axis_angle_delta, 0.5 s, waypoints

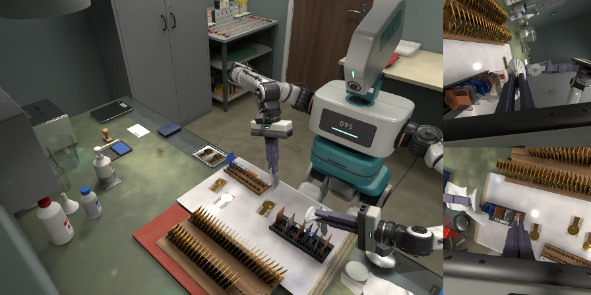R 471 -93 268, 18 28 -94, 13 -96 -26, 1. L 491 100 200, 12 -96 -26, -6 -27 96, 10. Base. Camera 1140 313 942, -57 -55 -60, -68 73 -3

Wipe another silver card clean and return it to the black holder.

right position: 0.0 0.0 0.0; gripper: 0.0
left position: -2.8 -9.7 0.5; gripper: 0.0
base: 0.0 0.0 0.0
